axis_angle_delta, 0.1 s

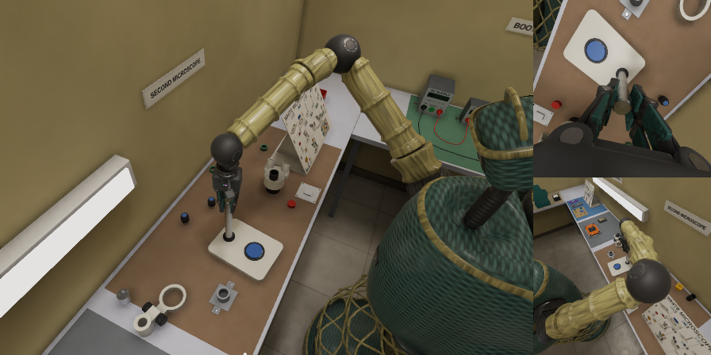R 688 -12 214, 0 1 -100, 98 18 0, 22. Base. Camera 444 590 1020, 14 -68 -72, -96 -28 7

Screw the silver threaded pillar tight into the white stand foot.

position: 0.0 0.0 0.1; rotation: 0.03 0.02 1.00 0.5; gripper: 3.4
base: 0.0 0.0 0.0
